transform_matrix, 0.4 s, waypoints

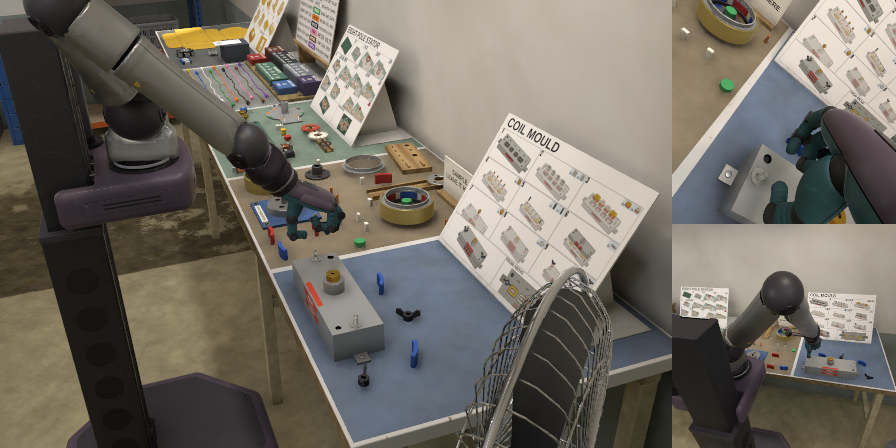R 339 -267 102, 0 -1 -100, 100 0 0, 18, tips 17 24 106, 17 70 108, 6 44 74, -10 40 66, -22 39 59. Base. Camera 46 -1335 706, 26 85 -46, 95 -32 -4
matrix: -0.002 1.000 0.004 0.339 1.000 0.002 -0.009 -0.267 -0.009 0.004 -1.000 0.102; gripper: 0.018; thumb: 0.017 0.024 0.106; index: 0.017 0.070 0.108; middle: 0.006 0.044 0.074; ring: -0.010 0.040 0.066; little: -0.022 0.039 0.059
base: 0.000 0.000 0.000

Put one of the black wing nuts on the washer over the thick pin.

matrix: -0.003 1.000 0.004 0.338 1.000 0.003 -0.006 -0.267 -0.006 0.004 -1.000 0.107; thumb: 0.017 0.023 0.108; index: 0.016 0.071 0.110; middle: 0.007 0.044 0.074; little: -0.021 0.039 0.059
